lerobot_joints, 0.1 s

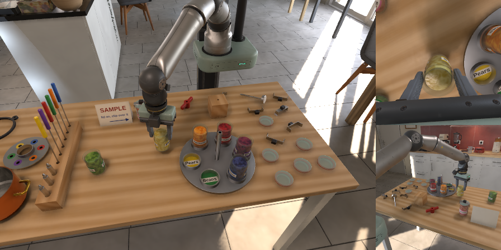R joints 21 58 -21 61 20 65 -21, 619 -348 93, 0 0 -100, 35 94 0, 57. Torso joints 513. Base. Camera 1168 -326 667, -71 10 -70, 15 99 -2
{"j1.pos": 20.8, "j2.pos": 57.7, "j3.pos": -21.1, "j4.pos": 60.6, "j5.pos": 19.9, "j6.pos": 64.9, "j7.pos": -20.9, "grip.pos": 52, "t1.pos": 512.8, "forward.pos": 0.0, "left.pos": 0.0, "turn_left.pos": 0.0}

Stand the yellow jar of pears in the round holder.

{"j1.pos": 18.2, "j2.pos": 57.6, "j3.pos": -21.3, "j4.pos": 57.1, "j5.pos": 19.4, "j6.pos": 68.4, "j7.pos": -17.2, "grip.pos": 42, "t1.pos": 512.9, "forward.pos": 0.0, "left.pos": -0.2, "turn_left.pos": 0.0}
